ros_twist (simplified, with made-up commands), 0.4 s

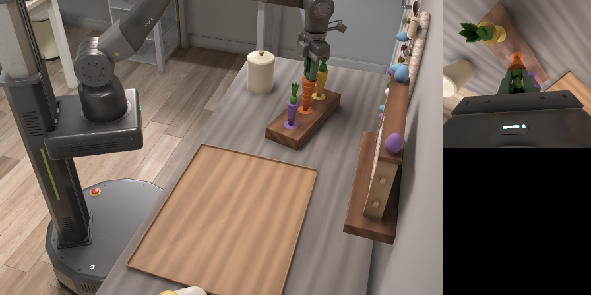R 717 -109 184, 0 0 -100, 22 -98 0, 22. Base. Camera 229 -1293 934, 13 76 -64, 98 -18 -1

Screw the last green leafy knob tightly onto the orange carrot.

twist: {linear: {x: 0.000, y: 0.001, z: 0.005}, angular: {x: 0.00, y: 0.00, z: -0.16}}
gripper: {position: 0.000}
cmd_vel: {linear: {x: 0.000, y: 0.000}, angular: {z: 0.000}}
